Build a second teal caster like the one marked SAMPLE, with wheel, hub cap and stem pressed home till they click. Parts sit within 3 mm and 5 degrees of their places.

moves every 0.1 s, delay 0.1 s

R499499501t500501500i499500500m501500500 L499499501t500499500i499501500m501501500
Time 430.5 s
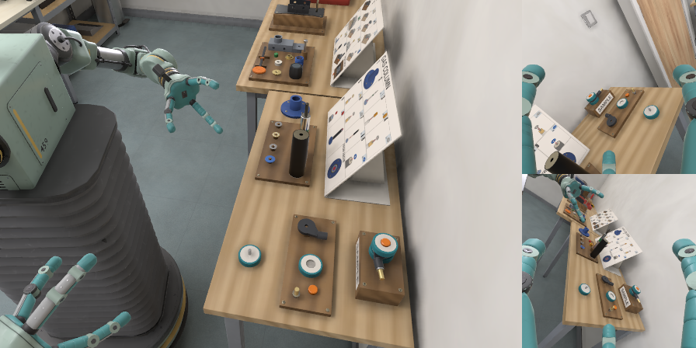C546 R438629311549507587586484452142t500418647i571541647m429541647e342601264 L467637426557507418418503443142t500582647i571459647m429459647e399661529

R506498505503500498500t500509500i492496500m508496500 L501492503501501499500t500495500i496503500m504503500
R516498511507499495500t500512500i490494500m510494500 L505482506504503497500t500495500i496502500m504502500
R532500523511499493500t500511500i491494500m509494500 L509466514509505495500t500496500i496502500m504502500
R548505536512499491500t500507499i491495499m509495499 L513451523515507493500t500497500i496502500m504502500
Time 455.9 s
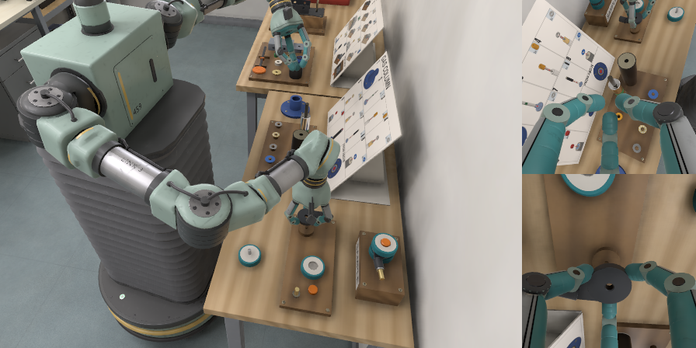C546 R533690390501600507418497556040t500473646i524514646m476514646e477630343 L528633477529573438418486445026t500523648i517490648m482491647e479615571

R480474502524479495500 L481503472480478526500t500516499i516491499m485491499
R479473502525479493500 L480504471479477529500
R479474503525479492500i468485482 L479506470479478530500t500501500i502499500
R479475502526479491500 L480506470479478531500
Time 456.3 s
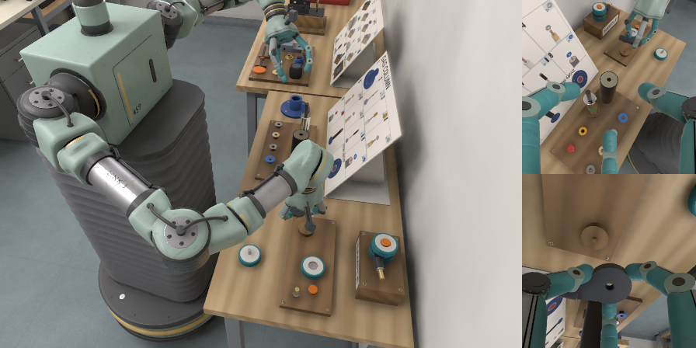C546 R527682391501594533407489535040t500473645i524514646m476514646e469633333 L523634468525566429441453435072t500544646i538478647m462479647e480617571

R480477502526480490500 L480507469480479532500
R480479502526481488500 L481508469480480533500
R480480502526482487500 L481509469480481534500i499500500m501499500
R479481502526483485500 L481510469481482535500
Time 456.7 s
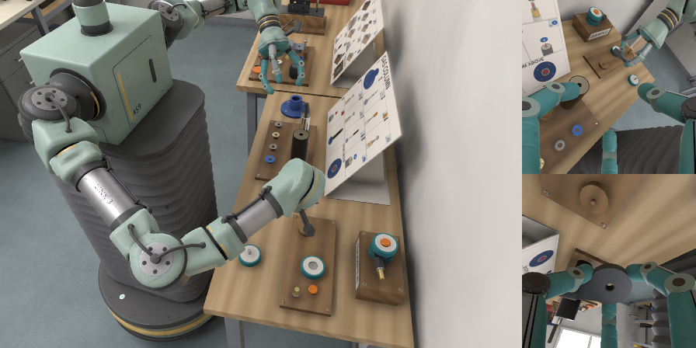C546 R520674393501579561400495508040t500473645i524515646m475514646e458642325 L516637457520556419482421441071t500544647i538478647m462479647e482623569

R479482502526484484500 L482510469481483536500
R479484503525485483500 L482511469482484537500
R480486503525486482500 L483512469483485537500
R480487504525487481500 L483513469483486538500
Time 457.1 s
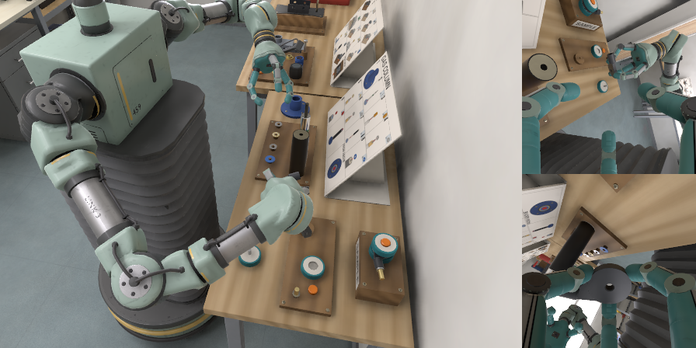C546 R514669394501562579401509494040t500473645i524515646m475514646e451649323 L512640448516547413519412457071t500544647i538478647m463478647e485629566

R480488504526489480500 L483514469484487539500
R480489504526490480500 L484515469484488539500
R479490504526492479500e477543518 L485516469485489539500
R479492504526493479500e479548528 L485517468485491540500e498552471
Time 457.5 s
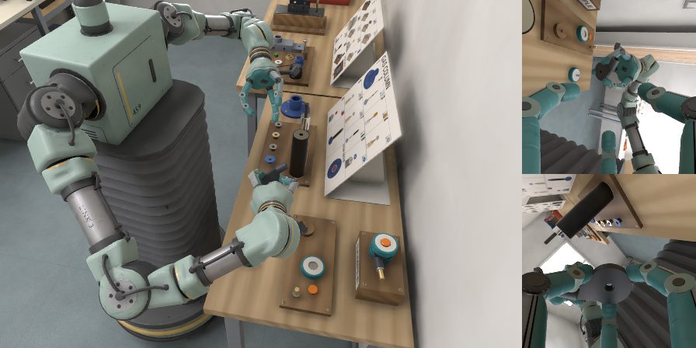C546 R508665396500538593406533487040t500473645i524515646m475514646e443660324 L507644438511535407559423478071t500544647i538478647m463478647e487642560

R479493505526494478500e480553538 L486518468486492541500
R480494505525496478500e483551545 L486518468486493541500
R482495504523497480500e487545546 L487519468487494541500
R484496503520498482500e491536542 L487520469487496541500
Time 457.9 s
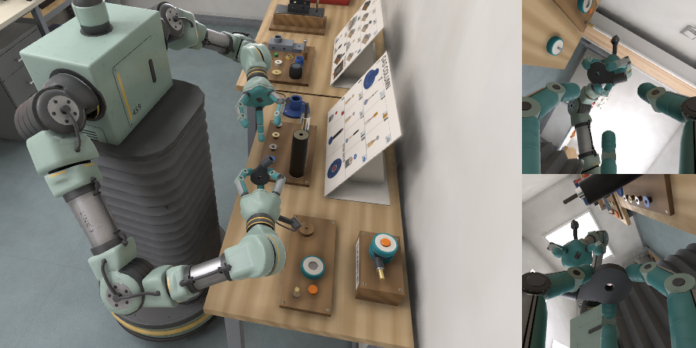C546 R502662397500510599417556494040t500473645i524515646m475514646e436675334 L503650428506524403588454494071t500544647i538478647m463478647e486659551

R489498502514498488500e495523530 L488521469488497541500
L488520470488498539500
R497499501 L489517473490498534500
L491514479492498527500
